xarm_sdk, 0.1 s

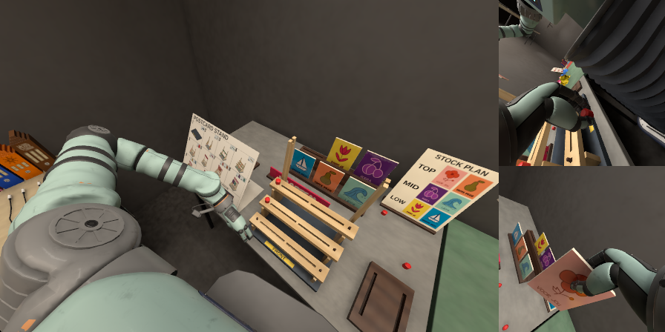R 449 -330 500, 16 5 -99, 95 25 17, 3, tips 13 31 105, 21 46 106, 6 47 106. L 257 164 109, -2 -28 -96, 23 93 -28, 10, tips 13 -28 105, 20 -51 105, 5 -51 105. Base. Head 28 44. Camera 87 38 662, 60 34 -73, 47 -88 -2
right.set_servo_cartesian([449.2, -329.7, 500.2, 170.3, -0.2, 104.8])
right.set_gripper_position(33)
right.move_thumb(13.1, 30.6, 104.8)
right.move_index(20.6, 45.8, 106.0)
right.move_middle(5.9, 46.7, 105.5)
left.set_servo_cartesian([256.8, 164.0, 108.9, -163.6, 2.8, 166.6])
left.set_gripper_position(106)
left.move_thumb(12.8, -28.0, 104.9)
left.move_index(20.2, -50.9, 105.1)
left.move_middle(5.0, -50.6, 105.0)
base.move(0.0, 0.0, 0.0)
head.move(28.0, 44.2)

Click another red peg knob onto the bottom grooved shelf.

right.set_servo_cartesian([450.9, -329.4, 499.7, 170.5, -0.2, 104.9])
right.set_gripper_position(0)
right.move_thumb(13.6, 34.9, 103.7)
right.move_index(20.0, 43.5, 105.2)
right.move_middle(5.7, 44.9, 104.8)
left.set_servo_cartesian([268.2, 163.5, 128.5, -166.6, 6.1, 166.9])
left.set_gripper_position(0)
left.move_thumb(13.0, -37.3, 102.4)
left.move_index(19.3, -47.8, 104.0)
left.move_middle(4.9, -45.0, 102.5)
base.move(0.1, -0.1, 0.0)
head.move(27.9, 44.2)
